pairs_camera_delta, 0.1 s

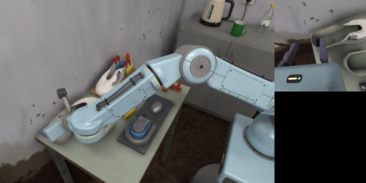R -265 94 651, -69 3 72, 61 -51 61, 65. Camera 638, 5 -74 -67

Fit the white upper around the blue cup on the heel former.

position x=-30 y=+3 z=+1 rotation rx=+0.8 ry=-6.9 rz=-5.0
